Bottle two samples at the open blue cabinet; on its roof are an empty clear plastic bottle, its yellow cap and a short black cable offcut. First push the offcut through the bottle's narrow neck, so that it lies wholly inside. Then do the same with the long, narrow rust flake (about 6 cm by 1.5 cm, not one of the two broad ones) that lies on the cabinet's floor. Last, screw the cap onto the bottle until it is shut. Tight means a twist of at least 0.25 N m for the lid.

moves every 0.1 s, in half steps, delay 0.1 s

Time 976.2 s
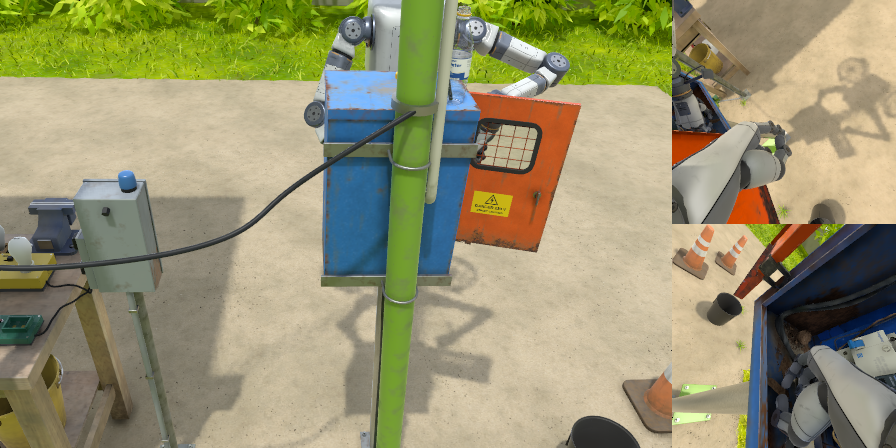C535 R551755585490596475589497455003t518533606i519558608m506544567r490541560l478540554e498679654 L630703634547588506588453497000t533422594i529390621m506460564r490463559l478462555e677639669

L524454496493464505500
L523450493493464505500
L522448492492464504500
L520446490491464505500
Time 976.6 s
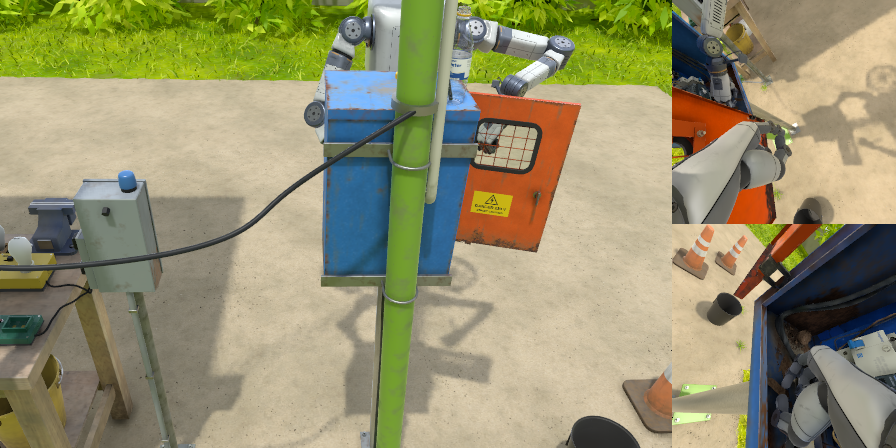C535 R551755585490596475589497455003t518533606i519558608m506544567r490541560l478540554e498679654 L634693633541590513588457521000t533422594i529390621m506460564r490463559l478462555e681628677

L519444489491466505500
L518440486492466507500
L517438485491466508500
L514434485488466509500
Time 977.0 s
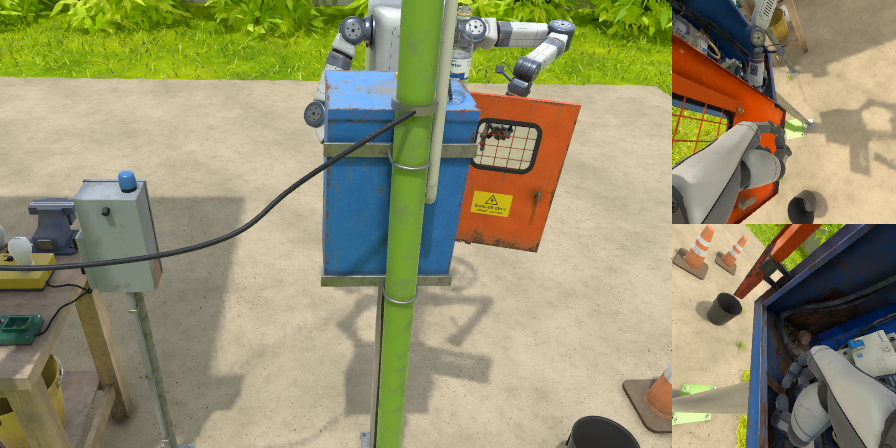C535 R551755585490596475589497455003t518533606i519558608m506544567r490541560l478540554e498679654 L637680631532593516581464546000t533422594i529390621m506460564r490463559l478462555e681618685

L510432485488466509500
L507430485490466510500
L505426487490468510500
L503424490487468510500
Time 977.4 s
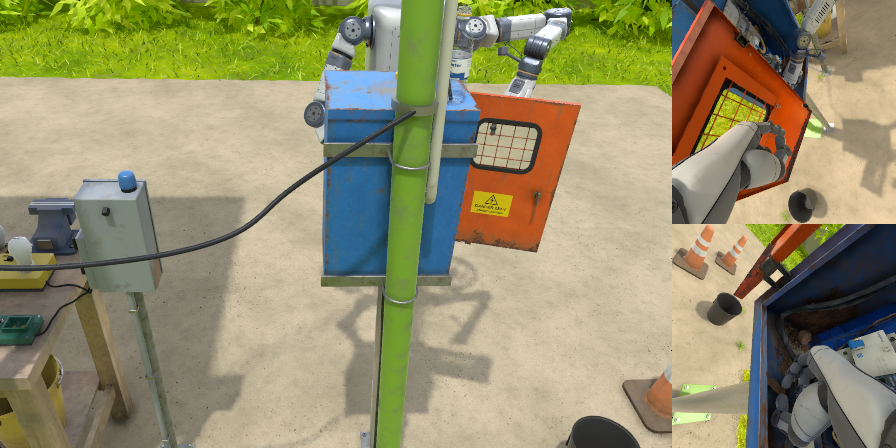C535 R551755585490596475589497455003t518533606i519558608m506544567r490541560l478540554e498679654 L639662627520597514567477571000t533422594i529390621m506460564r490463559l478462555e680612693

L500422490486468512500
L495418493486470515500
L491418495486470515500
L487420495486470515500
